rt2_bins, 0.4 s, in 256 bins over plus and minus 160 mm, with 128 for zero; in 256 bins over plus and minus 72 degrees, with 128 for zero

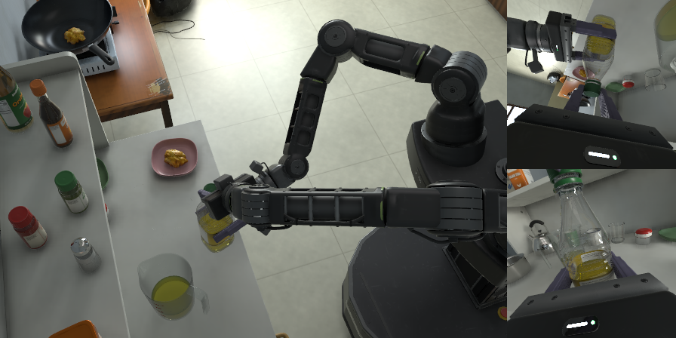R 718 -138 854, 94 28 -18, 28 -96 0, 72. L 700 -140 1003, 22 -68 -69, 95 31 0, 35. Camera 801 536 2048, -16 -55 -82, -95 31 -1

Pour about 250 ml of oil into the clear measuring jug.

0 128 128 128 128 128 128 100 128 128 129 128 128 123 139
